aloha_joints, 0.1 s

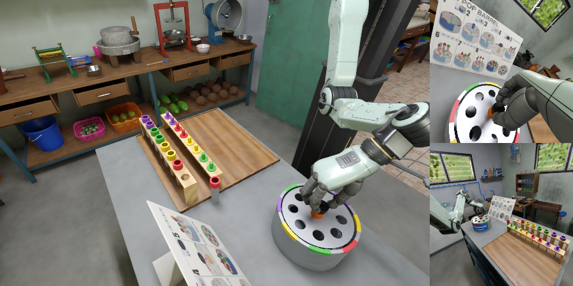R joints -61 24 94 -39 -109 68, 454 425 168, 0 1 -100, 92 -39 0, 26, tips 20 33 149, 31 77 150, 8 80 151, -13 51 68. Torso joints 773. Camera 840 595 648, -32 -69 -65, -90 43 0
[-1.061, 0.425, 1.646, -0.680, -1.902, 1.181, 0.23, 0.020, 0.033, 0.149, 0.031, 0.077, 0.150, 0.008, 0.080, 0.151, -0.013, 0.051, 0.068, 0.773]

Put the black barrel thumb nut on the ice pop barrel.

[-1.059, 0.418, 1.650, -0.674, -1.891, 1.157, 0.22, 0.019, 0.034, 0.149, 0.031, 0.077, 0.149, 0.008, 0.081, 0.151, -0.013, 0.053, 0.068, 0.773]
